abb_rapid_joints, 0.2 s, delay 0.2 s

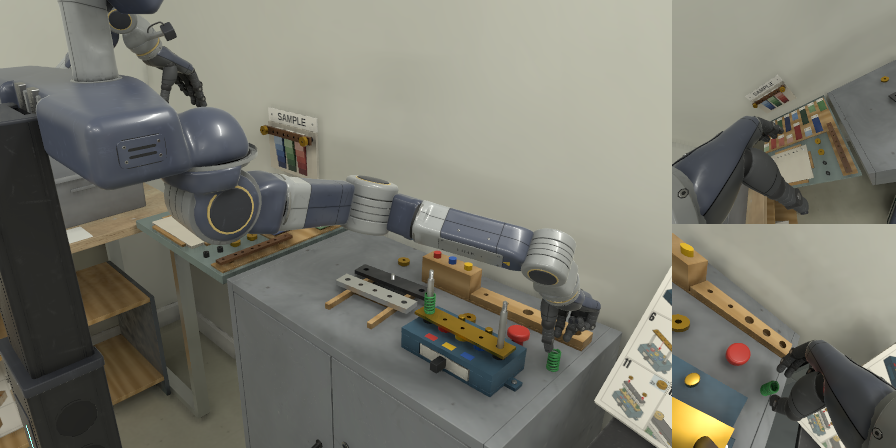R joints 5 73 89 63 -38 -72 -77, 577 -479 967, 0 0 -100, 100 2 0, 34, tips 15 22 125, 24 71 126, 6 71 125, -10 40 66, -22 39 60. L joints 88 98 -31 118 98 -112 48, 323 330 1303, 0 -1 -100, -97 -26 0, 96, tips 15 12 123, 21 -106 124, 4 -106 125, -13 -107 122, -28 -104 102. Torso joints 672. Base. Camera -253 -840 1555, 60 69 -40, 75 -67 -2
T_ROB_R: MoveAbsJ [4.7,73.1,89.0,62.5,-38.2,-72.3,-77.1], vmax, fine, tool0;
T_ROB_R: g_MoveTo 34.2;
T_ROB_R: Set_thumb [15.0,22.1,124.6];
T_ROB_R: Set_index [24.1,71.3,125.8];
T_ROB_R: Set_middle [6.5,71.4,125.3];
T_ROB_R: Set_ring [-9.9,40.3,65.8];
T_ROB_R: Set_little [-21.6,38.6,59.6];
T_ROB_L: MoveAbsJ [87.7,98.0,-31.3,118.4,98.4,-112.4,48.3], vmax, fine, tool0;
T_ROB_L: g_MoveTo 96.0;
T_ROB_L: Set_thumb [15.0,12.0,123.1];
T_ROB_L: Set_index [21.1,-105.7,124.2];
T_ROB_L: Set_middle [4.0,-106.2,125.3];
T_ROB_L: Set_ring [-12.5,-106.9,121.5];
T_ROB_L: Set_little [-28.1,-104.4,102.2];
Set_torso [672.4];
Set_base [0.0,0.0,0.0];

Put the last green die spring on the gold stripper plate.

T_ROB_R: MoveAbsJ [5.0,72.4,90.6,61.5,-38.0,-70.7,-78.2], vmax, fine, tool0;
T_ROB_R: g_MoveTo 34.3;
T_ROB_R: Set_thumb [15.2,21.9,124.7];
T_ROB_R: Set_middle [6.8,71.1,125.2];
T_ROB_R: Set_ring [-10.0,40.2,65.5];
T_ROB_R: Set_little [-21.1,39.1,59.3];
T_ROB_L: MoveAbsJ [87.6,98.2,-31.2,118.2,98.4,-112.5,48.3], vmax, fine, tool0;
Set_torso [671.6];
Set_base [0.0,-0.1,0.0];
